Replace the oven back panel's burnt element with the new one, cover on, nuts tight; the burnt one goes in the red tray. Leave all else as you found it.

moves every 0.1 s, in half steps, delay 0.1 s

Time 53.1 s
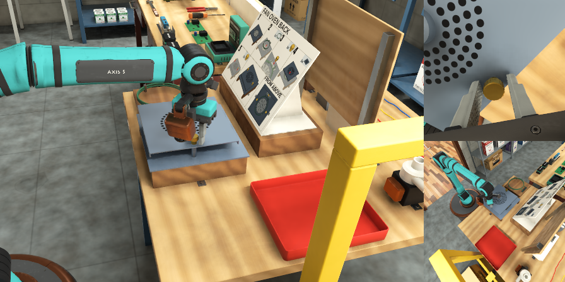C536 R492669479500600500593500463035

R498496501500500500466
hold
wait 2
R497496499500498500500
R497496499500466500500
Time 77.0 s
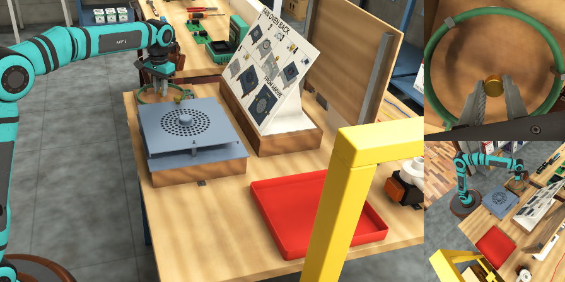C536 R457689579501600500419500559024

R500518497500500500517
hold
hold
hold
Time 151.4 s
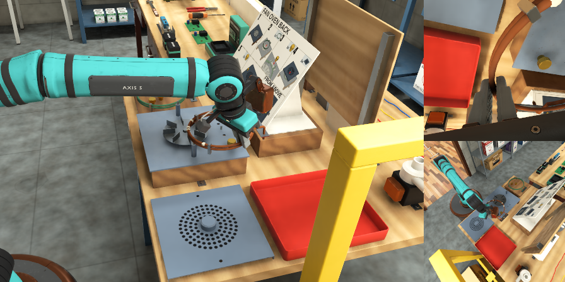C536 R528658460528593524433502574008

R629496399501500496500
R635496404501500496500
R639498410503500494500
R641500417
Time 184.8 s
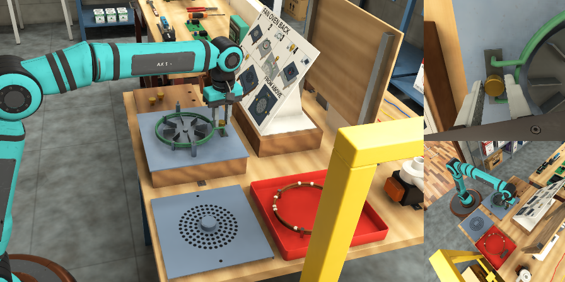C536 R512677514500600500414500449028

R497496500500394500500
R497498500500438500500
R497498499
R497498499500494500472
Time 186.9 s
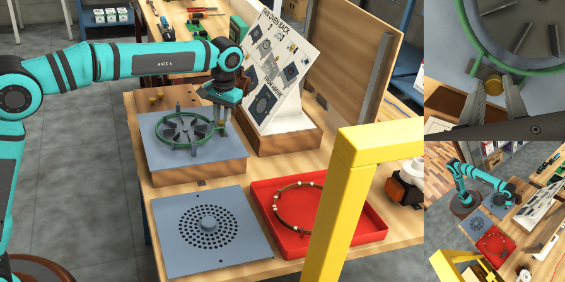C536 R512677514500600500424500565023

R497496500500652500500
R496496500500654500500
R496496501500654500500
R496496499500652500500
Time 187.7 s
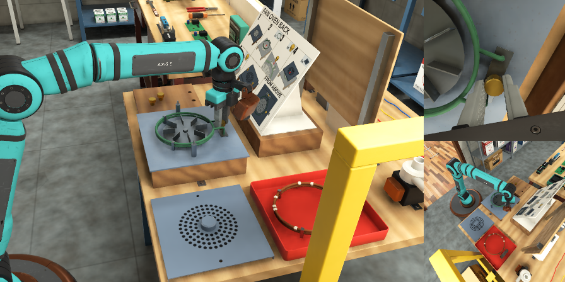C536 R512677513500600500573500569023

R497496500500652500500
R497496501500652500500
R498496501500652500500
R498496500500646500514
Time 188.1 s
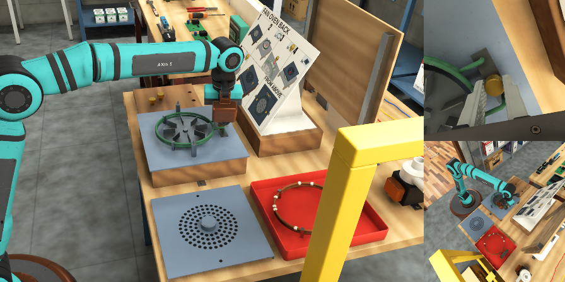C536 R512677513500600500600500492023

R498496500500606500505
R498496501500562500500
hold
R497498500500498500500
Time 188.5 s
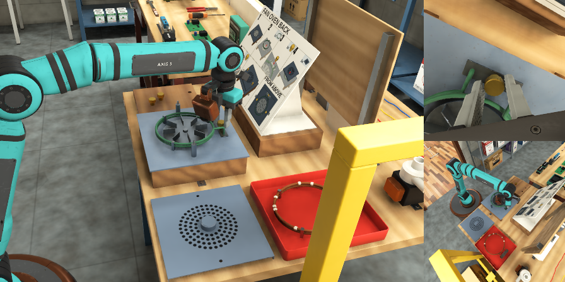C536 R512677514500600500580500440028

R497496500500454500500
R497496500500408500500
R497496499500372500500
R497498499500354500500
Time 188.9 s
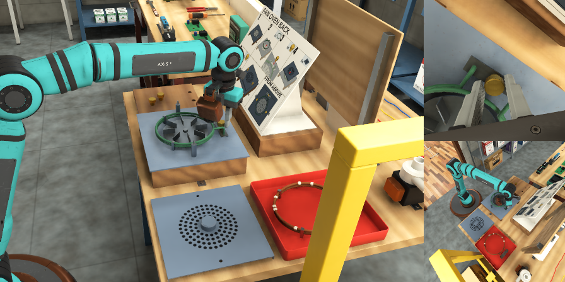C536 R512677514500600500593500463028

R498498499500350500500
R496498500500348498500
R496496499500348498500
R497496501501348498500
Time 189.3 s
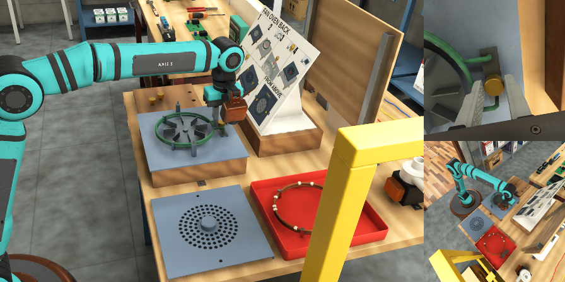C536 R512677513500600500590500543028

R497496501500348500500
R497498500500348500500
R497498500500348500500
R497496499502348499500
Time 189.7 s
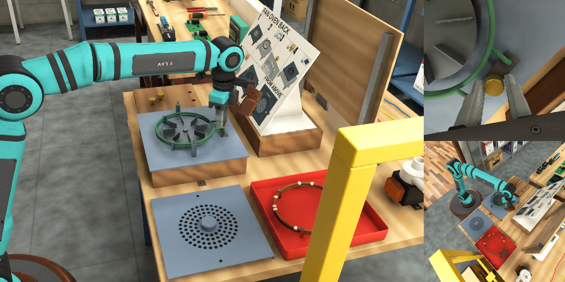C536 R512677514500600499529501596028

R498496500502346500500
R498498500502346500500
R498498500500348500500
R498498499500348500500
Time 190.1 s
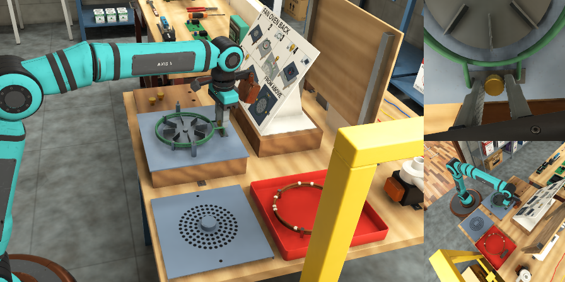C536 R512677514500600500448500585028

R497496500500348500500
R497496500500348500500
R497496499500348500500
R498498499500348500500
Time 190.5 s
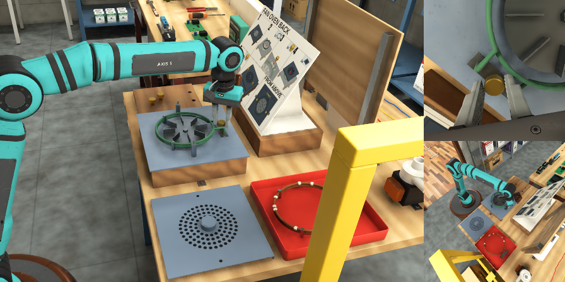C536 R512677514500600500404500529028

R498498500500348500500
R498498500500348500500
R497496501500348500500
R496496500500348500500
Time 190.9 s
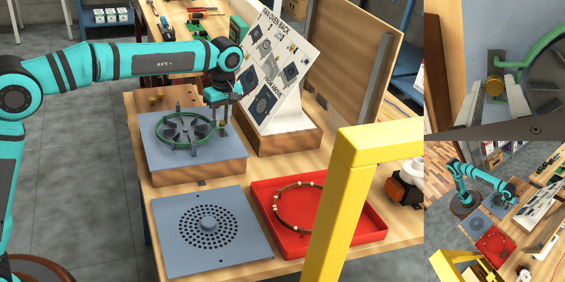C536 R512677514501600500420500440028

R497496500500348500500
R497498500500356500500
R497498499500394500500
R498498500498438500500
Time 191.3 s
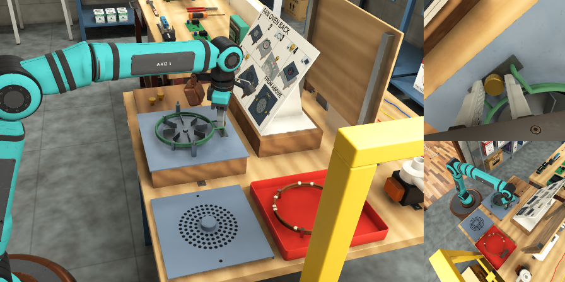C536 R512677514500600500489501401028

hold
R498498500500494500472
R498498500500500500500
hold
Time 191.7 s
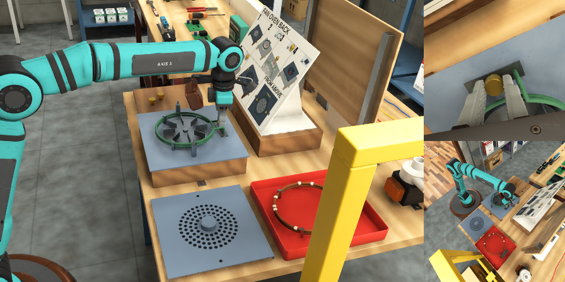C536 R512677514500600500507500400024

hold
R496498500500508500500
R496498500500546500500
R496498500500592500500
R498498500500628500500
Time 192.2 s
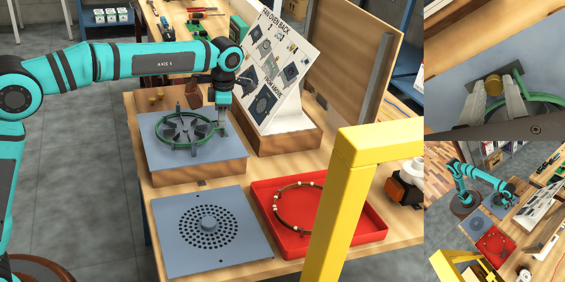C536 R512677513500600500496500400023

R498498500500646500500
R498496501500650500500
R497496499500652500500
R497496500500652500500
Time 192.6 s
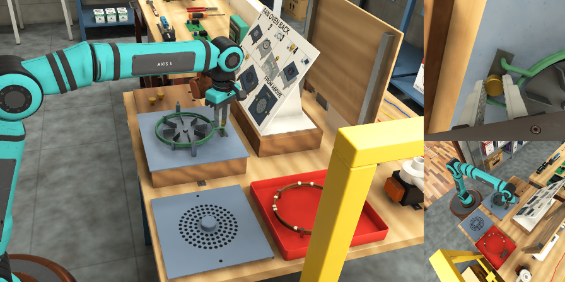C536 R512677514500600500427500432023

R497496500500652500500
R497496501500652500500
R498496500500652500500
R496496500500652500500
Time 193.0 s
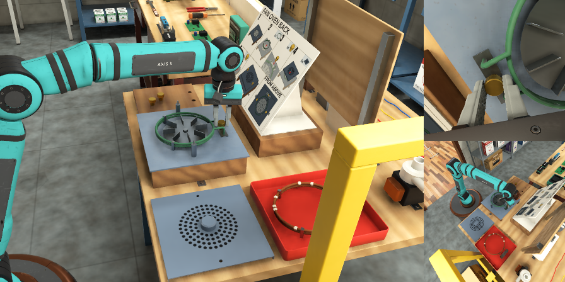C536 R512677513500600500400500509023

R498496500500652500500
R497496499500652500500
R497496500500652500500
R497496500500652500500
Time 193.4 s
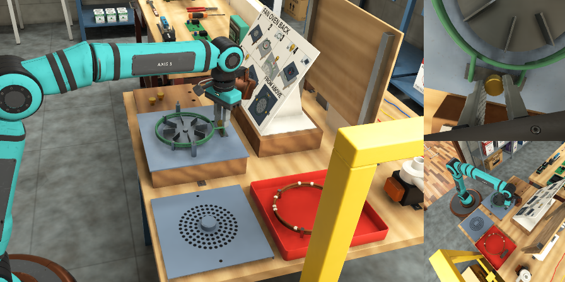C536 R512677513500600500431500573023

R497496501500654500500
R497496501500654500500
R498496500500652500500
R498496500500652500500
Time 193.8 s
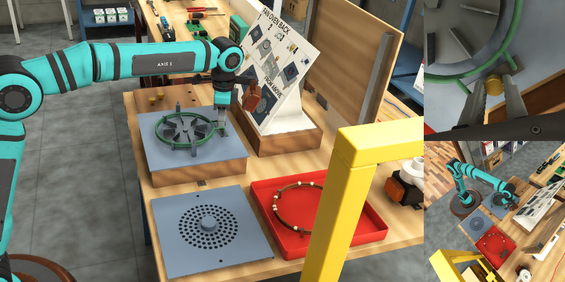C536 R512677514500600500519500598023

R498496501500652500500
R497496499500652500500
R497496500500652500500
R497496500500652500500
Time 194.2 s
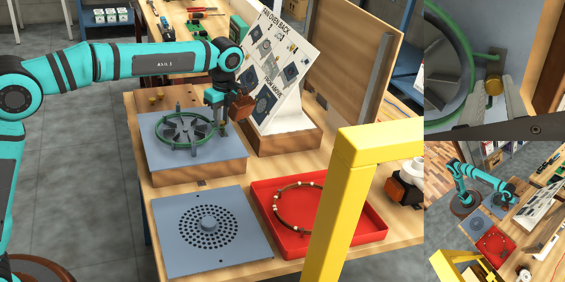C536 R512677514500600500585500552023

R497496501500654500500
R498496500500654500500
R498496500500648500500
R498496498500608500500
